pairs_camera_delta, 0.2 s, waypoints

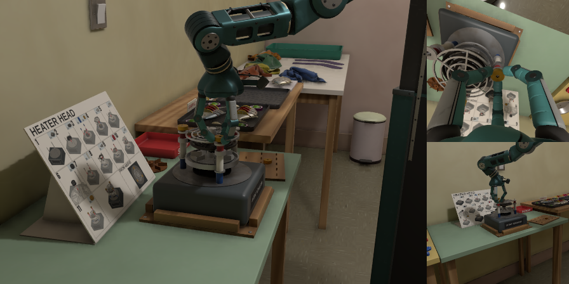R 15 -14 1090, -1 95 30, -49 26 -83, 21, tips 0 -19 152, 17 10 152, -16 9 152. Base. Camera 517, 1 -95 -30

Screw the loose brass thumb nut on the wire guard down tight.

position x=+0 y=-1 z=+0 rotation rx=+0.0 ry=-0.7 rz=-0.2 grip=-15 thumb thumb_x=+0 thumb_y=+2 thumb_z=+0 index index_x=-3 index_y=-2 index_z=-1 middle middle_x=+3 middle_y=-2 middle_z=-1 | base forward=+0 left=+0 turn_left=+0.0
